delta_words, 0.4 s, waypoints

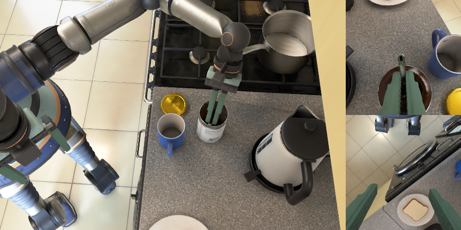R -236 579 184, 0 100 0, 75 0 66, 80. L 100 817 377, -18 84 -52, -94 0 33, 7. Camera 944, -1 90 43, 100 1 0

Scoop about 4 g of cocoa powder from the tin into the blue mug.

R right 0 L left 8 up 18 near 20 tipaway 14 tipright 5 close 1
